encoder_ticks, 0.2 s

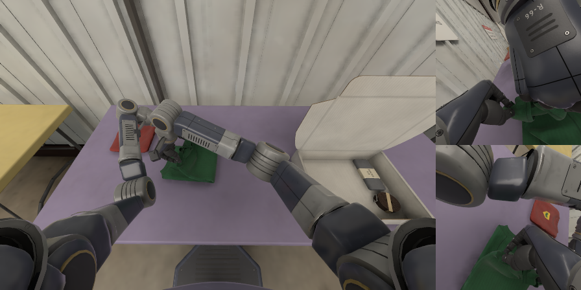R joints -19 65 -56 63 50 -90 -12, 433 161 121, 0 -40 -92, 18 90 -39, 0, tips 15 40 125, 16 55 126, 7 45 63, -11 43 56, -22 42 51. L joints 10 45 8 59 56 -105 -79, 557 144 121, 0 -39 -92, -17 91 -39, 0, tips 15 -40 125, 16 -55 126, 6 -45 63, -10 -43 56, -22 -42 51. Torso joints 532. Base. Camera 109 1 641, 61 0 -79, 0 -100 0
1827,2784,1411,2763,2612,1023,1911,0,15,40,125,16,55,126,7,45,63,-11,43,56,-22,42,51,2166,2559,2134,2714,2689,850,1150,0,15,-40,125,16,-55,126,6,-45,63,-10,-43,56,-22,-42,51,532,0,0,2048

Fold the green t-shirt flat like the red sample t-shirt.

1782,2788,1409,2682,2611,1059,1884,0,21,81,100,25,15,100,7,45,63,-11,44,55,-21,41,52,2194,2565,2136,2649,2694,850,1082,0,21,-82,100,26,-11,98,6,-45,63,-10,-43,56,-21,-42,51,532,0,0,2048
